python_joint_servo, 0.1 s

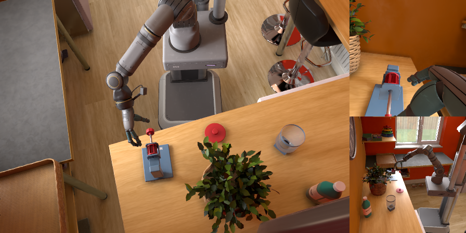R joints -3 31 -46 105 88 54 -66, 527 -160 155, 19 47 -86, 95 -30 5, 81, tips 13 -10 103, 18 87 105, 3 90 105. Torso joints 530. Camera 894 36 1124, -40 -7 -91, 0 100 -8
arm.servo_j([-0.053, 0.549, -0.794, 1.836, 1.541, 0.934, -1.144])
arm.gripper.move(0.081)
arm.move_thumb(0.013, -0.010, 0.103)
arm.move_index(0.018, 0.087, 0.105)
arm.move_middle(0.003, 0.090, 0.105)
torso.move(0.530)

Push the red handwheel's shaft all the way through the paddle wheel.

arm.servo_j([0.154, 0.694, -0.675, 1.712, 1.651, 1.238, -1.421])
arm.move_thumb(0.013, -0.010, 0.104)
arm.move_index(0.018, 0.089, 0.105)
